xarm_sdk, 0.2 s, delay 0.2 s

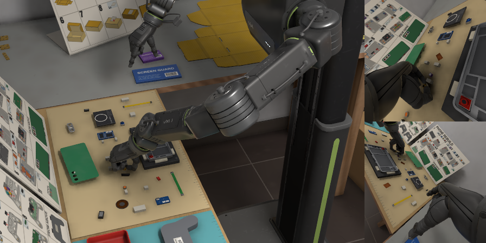R 394 -269 133, 0 0 -100, 93 37 0, 61, tips 13 -11 103, 13 89 104, 5 37 62, -9 34 56, -18 32 50. L 542 75 1, 0 0 -100, -85 52 0, 2, tips 15 -29 90, 15 -50 91, 5 -36 61, -8 -34 55, -18 -33 49. Base. Camera 749 1248 1084, -24 -75 -61, -95 31 0
right.set_servo_cartesian([393.8, -268.8, 132.9, -179.9, 0.1, 111.7])
right.set_gripper_position(642)
right.move_thumb(12.7, -10.6, 103.2)
right.move_index(12.6, 88.9, 103.8)
right.move_middle(5.4, 36.9, 62.5)
right.move_ring(-8.5, 33.7, 55.6)
right.move_little(-17.8, 32.4, 50.5)
left.set_servo_cartesian([542.4, 75.1, 1.2, -179.9, -0.1, -121.5])
left.set_gripper_position(23)
left.move_thumb(14.6, -28.6, 89.9)
left.move_index(15.1, -50.4, 91.4)
left.move_middle(5.3, -36.4, 61.0)
left.move_ring(-8.1, -33.6, 54.6)
left.move_little(-18.2, -32.8, 49.3)
base.move(0.0, 0.0, 0.0)

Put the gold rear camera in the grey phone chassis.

right.set_servo_cartesian([393.6, -268.8, 133.0, -179.9, 0.1, 111.7])
right.set_gripper_position(640)
right.move_thumb(12.5, -10.3, 103.3)
right.move_index(12.5, 89.0, 104.2)
right.move_middle(5.6, 36.6, 63.3)
right.move_ring(-8.8, 33.5, 56.3)
right.move_little(-18.0, 32.1, 50.7)
left.set_servo_cartesian([541.5, 74.6, 12.4, -179.9, -0.1, -121.5])
left.set_gripper_position(4)
left.move_thumb(14.6, -29.6, 89.3)
left.move_index(15.0, -47.7, 90.6)
left.move_middle(5.3, -36.4, 59.0)
left.move_ring(-8.1, -34.6, 51.4)
left.move_little(-17.2, -33.8, 46.6)
base.move(0.0, 0.1, 0.0)
